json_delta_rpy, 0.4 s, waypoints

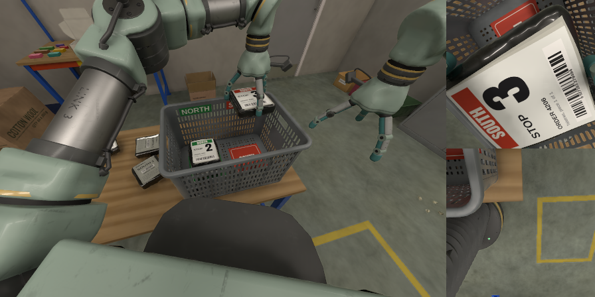R 453 -297 1017, 0 0 -100, -18 -98 0, 142, tips 0 -91 142, 79 46 141, -79 45 141. L 568 -19 1028, 0 0 -100, -91 -41 0, 141, tips 0 77 147, 71 -39 146, -68 -37 146. Base. Camera 103 4 1312, 63 9 -77, 14 -99 -1

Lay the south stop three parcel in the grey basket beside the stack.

{"right": {"position": {"x": 0.5, "y": 2.6, "z": 0.5}, "rotation": {"roll": -0.2, "pitch": 0.0, "yaw": 0.0}, "thumb": {"thumb_x": 0.0, "thumb_y": 0.2, "thumb_z": 0.3}, "index": {"index_x": 0.1, "index_y": 0.0, "index_z": 0.4}, "middle": {"middle_x": -0.6, "middle_y": 0.0, "middle_z": 0.3}}, "left": {"position": {"x": 0.7, "y": 3.1, "z": 0.6}, "rotation": {"roll": -0.2, "pitch": 0.0, "yaw": 0.0}, "grip": 0.89, "thumb": {"thumb_x": -1.0, "thumb_y": -24.1, "thumb_z": 4.0}, "index": {"index_x": -46.0, "index_y": 18.0, "index_z": 4.0}, "middle": {"middle_x": 52.0, "middle_y": 22.0, "middle_z": 0.0}}, "base": {"forward": 0.0, "left": -8.3, "turn_left": -2.1}}
